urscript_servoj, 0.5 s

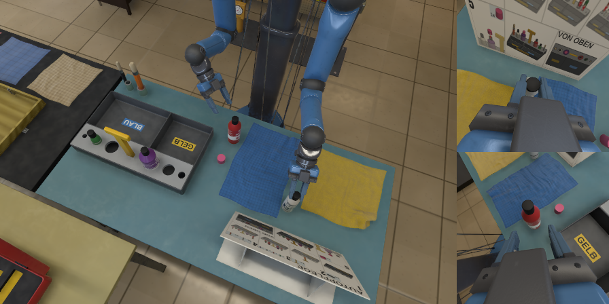R joints 1 -19 138 37 -97 -54, 351 -84 1000, 27 60 -75, 91 -41 0, 62. L joints 10 4 110 0 -72 0, 587 306 969, 66 12 -74, 18 -98 0, 27. Torso joints 737. Base. Camera 973 182 1911, -43 -16 -89, -38 92 2
servoj([0.0105, -0.3394, 2.4144, 0.6544, -1.7006, -0.9397]) # right
rq_move(87) # right
servoj([0.1743, 0.0639, 1.9195, -0.0045, -1.2514, 0.0025]) # left
rq_move(181) # left
set_torso([0.737])
set_base([0.000, 0.000, 0.0000])

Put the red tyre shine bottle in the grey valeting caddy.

servoj([-0.0074, -0.3466, 2.4172, 0.6587, -1.6878, -0.9360]) # right
servoj([0.1753, 0.0659, 1.9156, -0.0032, -1.2535, 0.0019]) # left
rq_move(255) # left
set_base([0.000, 0.000, 0.0002])
